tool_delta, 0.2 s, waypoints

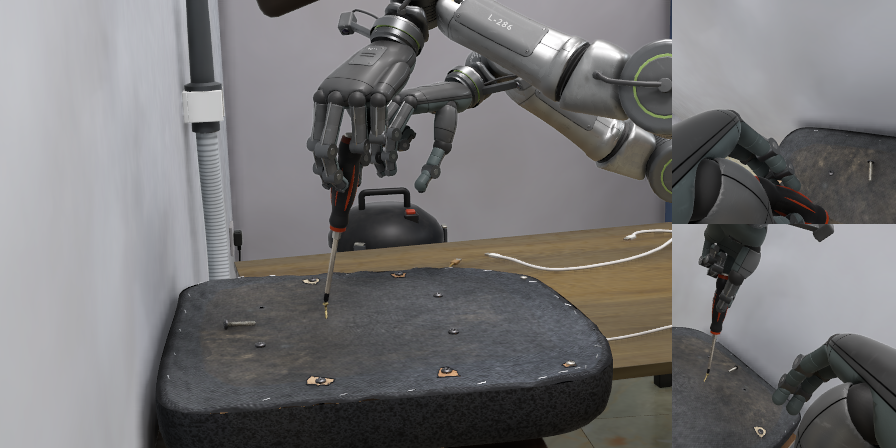R 84 298 1537, -33 87 -37, -78 -47 -42, 44, tips 18 24 148, 28 86 149, 8 86 149, -12 48 79, -26 47 71. L -2 250 1294, -9 99 -4, 58 9 81, 19, tips 17 -37 147, 28 -71 149, 8 -75 149, -12 -50 67, -26 -49 61. Camera 672, -1 23 97, 100 4 0

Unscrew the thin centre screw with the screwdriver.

R500500500500500500501t500500500m500501499r500500499l500500500 L499508504501497479486t504475491i498509497m499514494r500500500l501501500
